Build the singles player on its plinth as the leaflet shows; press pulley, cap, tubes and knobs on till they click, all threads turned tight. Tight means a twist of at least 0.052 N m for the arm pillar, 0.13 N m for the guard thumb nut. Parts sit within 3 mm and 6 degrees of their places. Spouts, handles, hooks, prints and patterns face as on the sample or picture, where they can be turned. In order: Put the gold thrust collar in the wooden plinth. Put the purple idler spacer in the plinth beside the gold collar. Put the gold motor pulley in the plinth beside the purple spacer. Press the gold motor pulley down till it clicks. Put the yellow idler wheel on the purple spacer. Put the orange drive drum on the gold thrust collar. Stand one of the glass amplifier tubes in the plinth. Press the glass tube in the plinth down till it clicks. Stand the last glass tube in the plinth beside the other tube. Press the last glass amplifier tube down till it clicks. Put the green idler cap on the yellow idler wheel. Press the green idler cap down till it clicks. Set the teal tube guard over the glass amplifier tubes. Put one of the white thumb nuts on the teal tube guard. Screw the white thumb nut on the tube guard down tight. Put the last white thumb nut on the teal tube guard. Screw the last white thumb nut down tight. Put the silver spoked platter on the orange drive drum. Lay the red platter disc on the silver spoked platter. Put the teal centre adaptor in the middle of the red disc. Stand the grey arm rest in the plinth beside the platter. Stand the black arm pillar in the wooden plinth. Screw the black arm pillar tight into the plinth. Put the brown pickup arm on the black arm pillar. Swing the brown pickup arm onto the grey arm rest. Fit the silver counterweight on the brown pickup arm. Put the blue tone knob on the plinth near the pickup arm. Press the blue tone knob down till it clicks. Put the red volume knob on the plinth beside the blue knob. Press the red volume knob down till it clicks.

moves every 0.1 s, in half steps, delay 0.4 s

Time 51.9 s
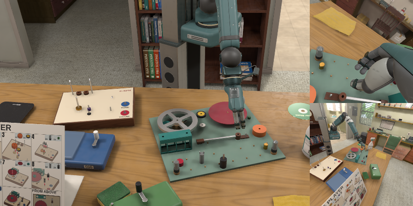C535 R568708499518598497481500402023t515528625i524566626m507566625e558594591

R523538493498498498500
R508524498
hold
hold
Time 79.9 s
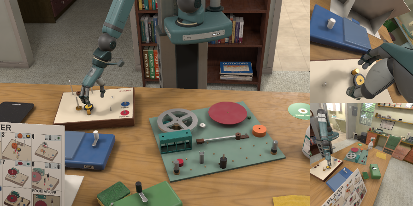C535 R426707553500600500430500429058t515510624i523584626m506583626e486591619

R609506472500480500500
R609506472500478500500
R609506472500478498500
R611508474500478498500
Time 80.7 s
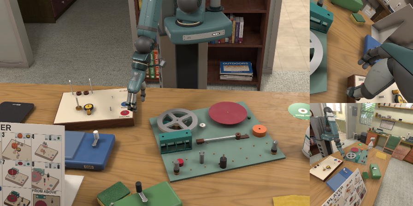C535 R471710542499600500454500411059t515510624i524584626m506584626e504585613

R611506474500478498500
R609506474500478498500
R611506474500476500500
R611506474500476500500
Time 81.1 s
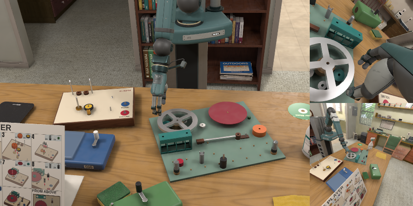C535 R494711536499600500471500404059t515510624i524584626m506584626e513584610

R611506474500478498500
R611506475500478498500
R609506476500478500500
R609506476500478500500
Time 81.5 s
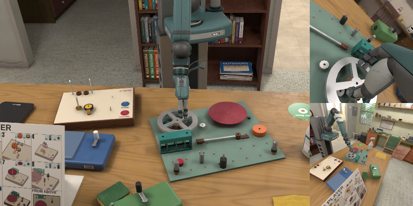C535 R517713531500600500488500401059t515510624i524584626m506584626e523586606

R609506474500480498500
R609506474500480498500
R609506476500480500500
R609506476500480500500
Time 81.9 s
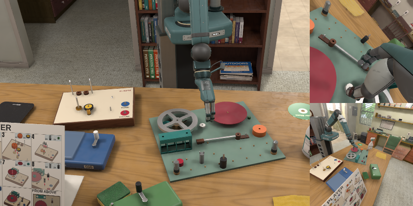C535 R540714525500600500505500400059t515510624i524584626m506584626e532588603

R604506477500482498500
R598506478498486498500
R574506485498490498500
R549508492500492500500
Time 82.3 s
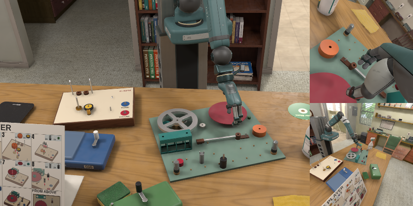C535 R562715520500600500520501402059t515510624i524584626m506584626e543593600

R524504497
hold
R502498500
hold
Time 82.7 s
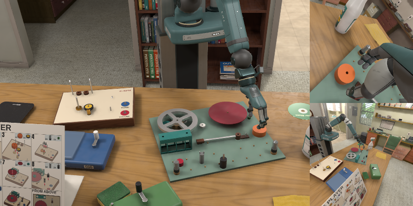C535 R583717515500600500532500405059t515510624i524584626m506584626e552600597

R500502500
R502514498
R502528498
R502532498
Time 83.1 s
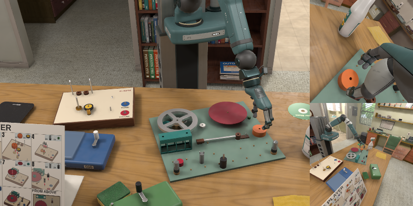C535 R585717515500600500533500405059t515510624i524584626m506584626e553600597

R500530498
R500526500
R500520500
R500510500
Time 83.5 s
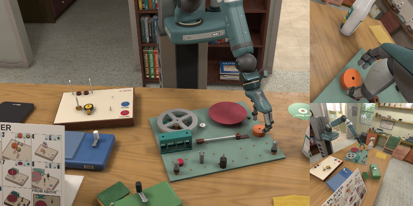C535 R585721514500600500533500405059t515510624i524584626m506584626e553602596

hold
hold
Rt500506500i500496500m500495500
hold
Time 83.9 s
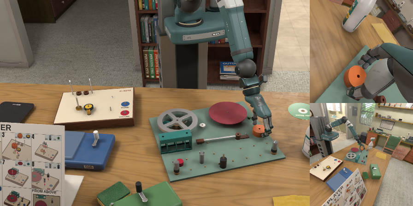C535 R585726514500600500533500405059t515510624i524584626m506584626e554606593

Ri500495500m500495500
Rt500504500i500495500m500495500
Rt500504500i500495500m500495500
Rt500499500i500495500m500499500
Ri500495500
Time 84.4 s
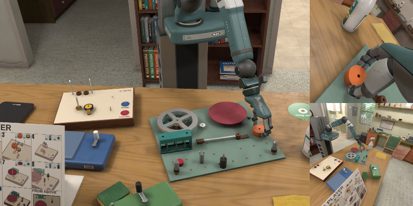C535 R585726514500600500533500405051t515514624i524581626m506579626e554606593

Rt500504500i500499500m500497499
Rt500511499i500498499m500495498
Rt501516498i500496499m500493498
Ri499495499
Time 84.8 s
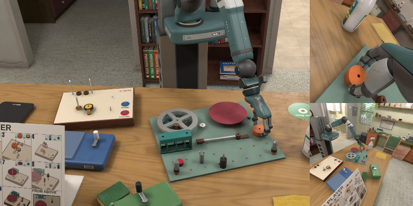C535 R585726514500600500533500405047t515514624i524576626m506577626e554606593

Ri499494499m500492498
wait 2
R496476501
R488454502500502500500
R467446509500506500500
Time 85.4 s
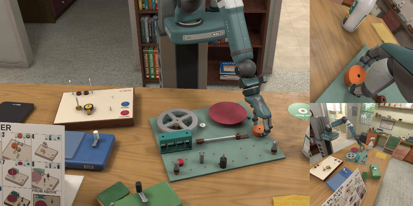C535 R585726514500600500533500405044t516516624i524575625m506576625e554606593

R442452516500510500500
R416466521500514500500
R399478524500516500500
R393484524500518500500
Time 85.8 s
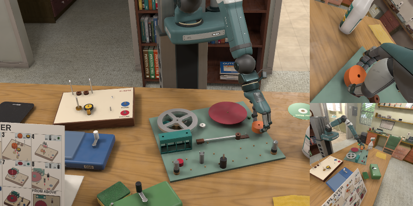C535 R584720515500600500532500405044t516516624i524575625m506576625e553603595

R389486525502520500500
R389488526502520500500
R389488526500520502500
R387486525500522502500
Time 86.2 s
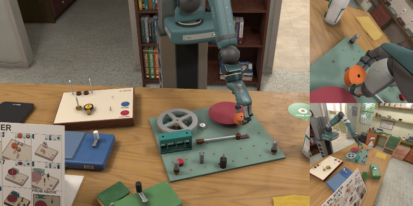C535 R565713519500600499521499402044t516516624i524575625m506576625e545593600

R387484525500522500500
R387486527500524500500
R387486527502524500500
R387486525502522502500
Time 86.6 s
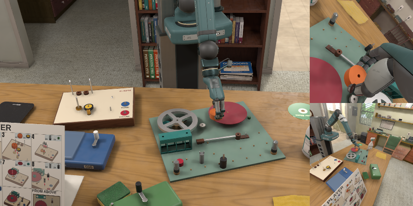C535 R539710525500600500503500400044t516516624i524575625m506576625e532586605

R387486525500522502500
R387486527500524500500
R387486527500524500500
R385486527500524500500
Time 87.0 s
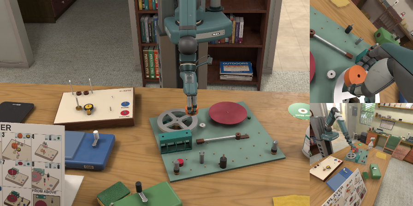C535 R519707530501600500488500401044t516516624i524575625m506576625e525583609

R385484527500524502500
R387484527500524502500
R387486529500524500500
R387486529500522500500
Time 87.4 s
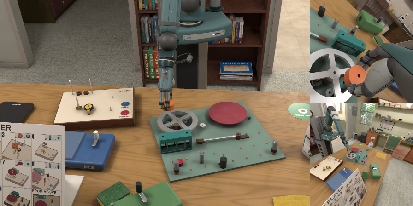C535 R495705536500600500470500405044t516516624i524575625m506576625e516581613

R387486527500522502500
R387486527500522502500
R387486529500522500500
R388486531500520500500
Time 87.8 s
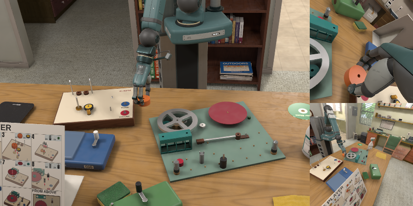C535 R472701541501600500454500411044t516516624i524575625m506576625e508580617

R388486531500520502500
R387484529500518502500
R389486528500518502500
R389486528500518500500
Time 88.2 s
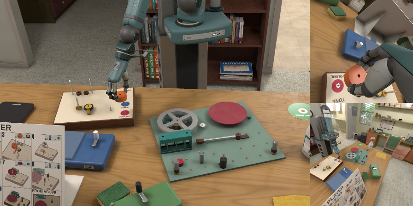C535 R445698547501600500438500421044t516516624i524575625m506576625e497582621

R391488528500518500500
R397496527500516502500
R411510524500512502500
R444526517500508502500
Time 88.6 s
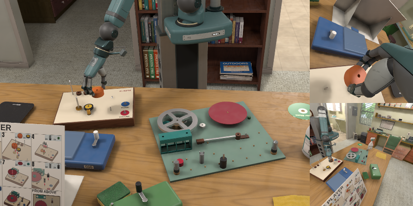C535 R424695552500600500429500429044t516516624i524575625m506576625e491585623

R475534509
R493524504
hold
hold
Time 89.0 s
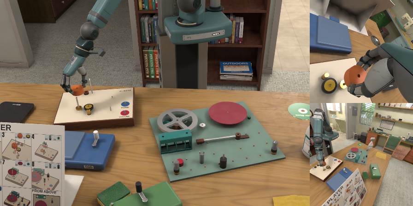C535 R404697557501600500422501438044t516516624i524575625m506576625e480593623

hold
R502498500
hold
hold
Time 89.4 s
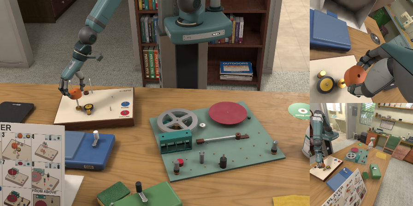C535 R403700558500600500422500438044t516516624i524575625m506576625e478595622

R502500500
R502506500
R500514500
R500524500
R500532500
R500540500
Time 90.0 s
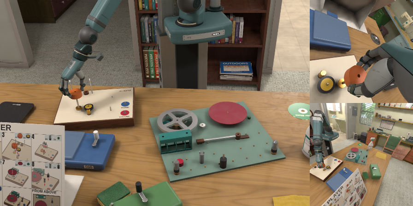C535 R403700558500600500422500438044t516516624i524575625m506576625e478594622

R500544500
R500540500
R500534500
R500520500
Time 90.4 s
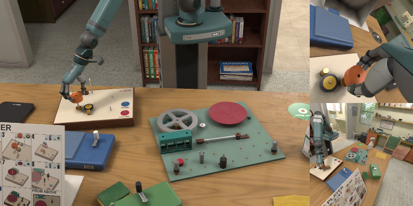C535 R403706558500600500422500438044t516516624i524575625m506576625e477597621

hold
hold
hold
hold
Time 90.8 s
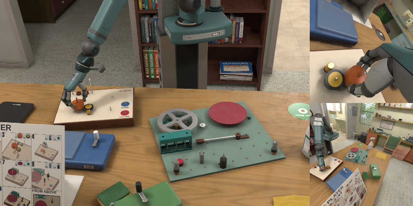C535 R403714558500600500422500438044t516516624i524575625m506576625e474602619

Rt500507500i500497500m500496500
Rt500499500i500499500m500499500
Rt500498500i500502500m500502500
Rt500496500i500504500m500504500
Ri500504500
Rt500498500i500503500m500503500
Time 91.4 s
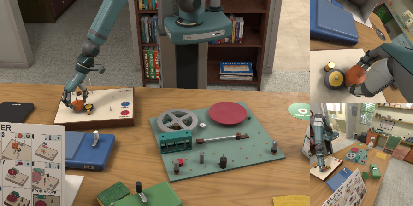C535 R403715558500600500422500438045t516516625i524575625m506576625e474602619

Ri500502500
hold
R502488500500500500500i500501500
R504468497
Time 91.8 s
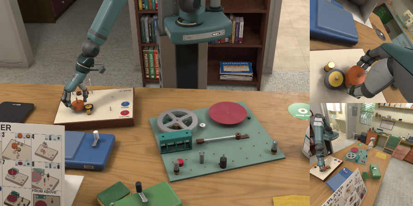C535 R403714558500600500422500438052t515512625i524579625m506580625e474602619

R514454487500496500500t500513500i500488500m500488500
R529452474502490502500t500512500
R548462456503484504500t500512500i500489500m500489500
R567482439503478504500t500504500
R579498429503474504500t500503500
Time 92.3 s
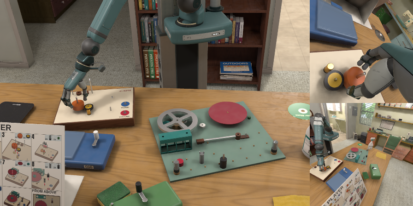C535 R403711557500600500422500438054t515512624i524581625m506581625e475600619

R581502427503472505500t500505499i500496499m500496499
R581502427503472505500t500502500i499500500m500499500
R583502424503474504500i500501500
R583504424503474504500
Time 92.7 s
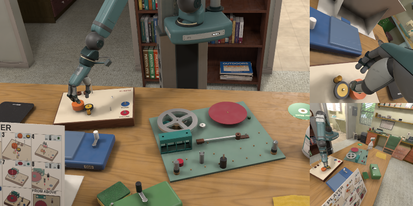C535 R413704549498600501429499429029t515524625i524568625m506568626e481595618

R585504426503472505500m500501500
R583504428501474506500
R583502426501474506500
R583502426501474506500
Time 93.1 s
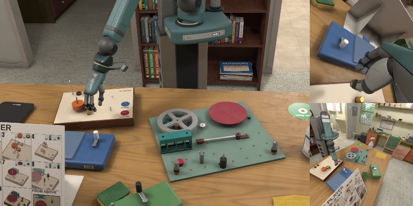C535 R430704533493600503445499416025t515527624i523567625m506566625e488596611

R585502426501474506500
R585504426501474506500
R583504426501476506500
R583504428501476506500
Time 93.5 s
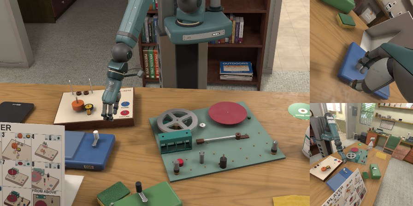C535 R447705518488599503463499407026t515526625i524568625m506567625e495598604

R583502428501476506500
R583502428501476506500
R583504428499476506500
R583504428499478506500
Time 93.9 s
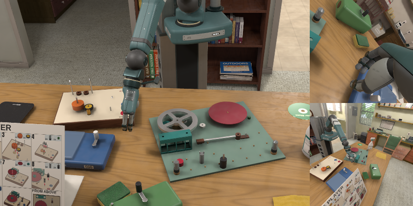C535 R466706500483599502484499401026t515526625i524568625m506567625e504605595

R583504428499478506500
R580504431499478506500
R576502434499480506500
R563508447499484504500
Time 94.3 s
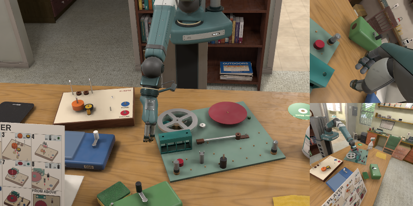C535 R481706487479598500500500400026t515526625i524568625m506567625e509611590

R540520467498490502500
R519520484
R507510494
hold
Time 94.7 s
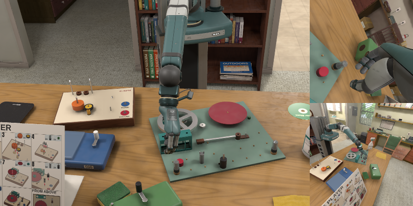C535 R500707470474597496518500402026t515526625i524568625m506567625e518627582

hold
hold
R500514500
R498528500
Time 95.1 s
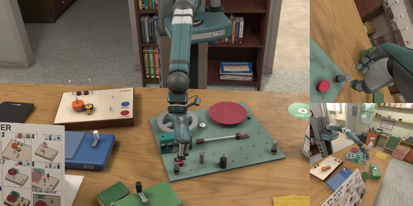C535 R503710467474596495521500402026t515526625i524568625m506567625e519631580

R498534500
R498532500
R500526500
R500520500
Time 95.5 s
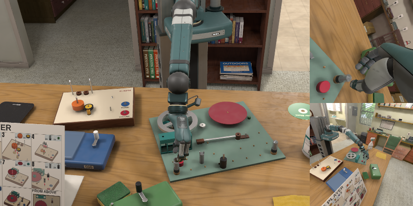C535 R504711467474596494521500402026t515526625i524568625m506567625e519632580

R500512500
hold
hold
Rt500506500i500495500m500495500
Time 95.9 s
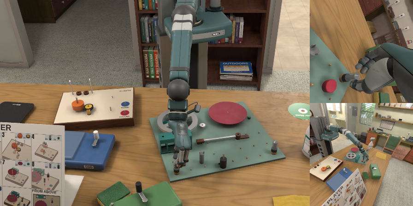C535 R503719467474596494521500402026t515526625i524568625m506567625e519637579

hold
Rt500506500i500495500m500495500
Rt500505500i500495500m500495500
Rt500505500i500495500m500495500
Rt500500499i500495500m500500499
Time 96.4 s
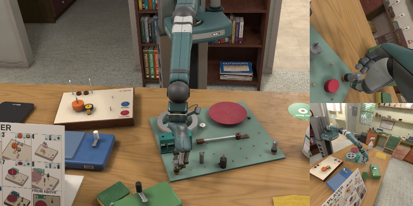C535 R503720467474596494521500402021t515529625i524565625m506565625e519637579

Ri500494500
Rt500506498i499499499m500497498
Rt500512498i499498499m500494499
Rt501511498i499499499
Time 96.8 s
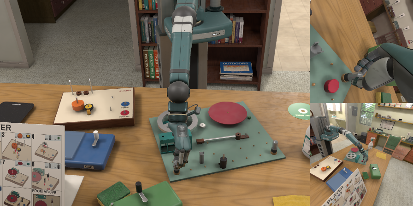C535 R503719467474596494521500402014t516532625i524560626m507561626e519637579

Rt501510498i499497499
Rm499494498
Rt500510497
Ri500496499
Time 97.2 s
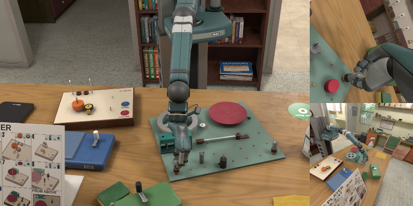C535 R503720467474596494521500402012t515533625i524559626m507561625e519637579

hold
R500496500
R500476500t500511497m500494497
R500452500i499496498m500493497
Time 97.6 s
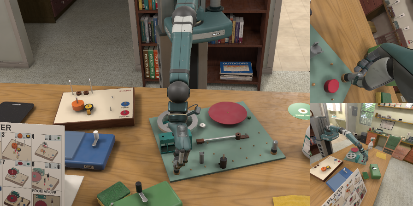C535 R503719467474596494521500402012t516533625i523559626m506561626e519637579

R498436502
R495430507
R484434520500502500500
R468442535500506500500
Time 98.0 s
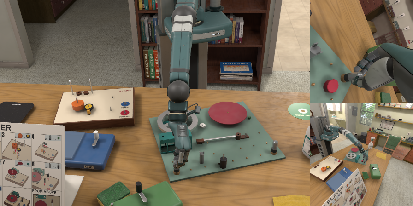C535 R503718467474596494521500402011t516534625i524559626m506561626e519636580

R448462557502510500500t500512496
R433482575502512500500
R427494582500514500500
R425498584500514500500i499495499m500492497
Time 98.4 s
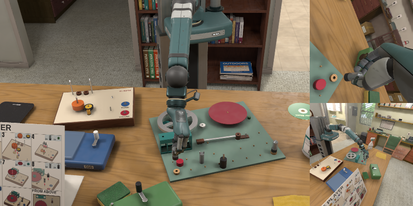C535 R502704469473596494520500402011t516534625i524559625m506561626e518624582

R423498585502514500500
R423498585502516500500
R423498585502516500500
R423498585502516500500
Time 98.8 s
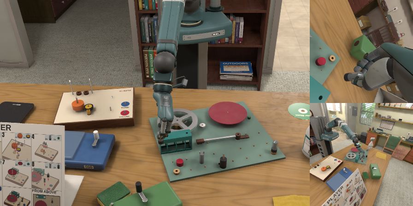C535 R487698486473596496510499401011t516534625i524559625m506561626e512604593

R421498585500516500500
R421498585500518500500
R421498585502518500500
R421498585502518500500
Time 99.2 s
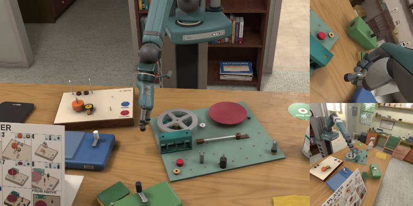C535 R473698502473596500500500400011t516534625i524558625m507561626e508597599

R422498587500520500500
R422496587500520500500
R424498587502520500500
R422498587502520500500
